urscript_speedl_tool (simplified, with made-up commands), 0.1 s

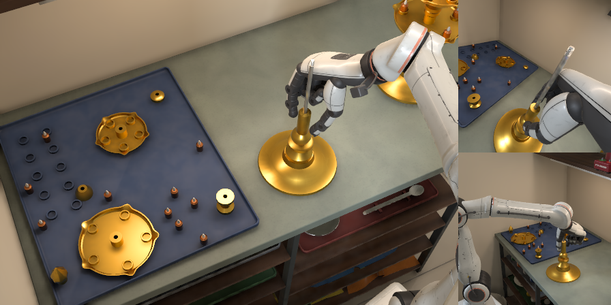R 151 1020 792, -23 96 -17, -67 -3 74, 22, tips 21 36 177, 21 98 178, 9 62 100, -14 57 90, -31 57 81. Base. Camera 1182, 0 82 57, 100 1 0

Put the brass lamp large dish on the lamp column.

speedl(in_tool([-0.011, 0.007, -0.194, 0.00, 0.00, 0.00]), a=5)
rq_move(212)
set_thumb([0.000, 0.000, 0.000])
set_index([0.000, 0.000, 0.000])
set_middle([0.001, -0.002, 0.014])
set_ring([0.000, -0.005, 0.016])
set_little([0.000, 0.000, 0.000])
set_base([0.000, 0.000, 0.00])
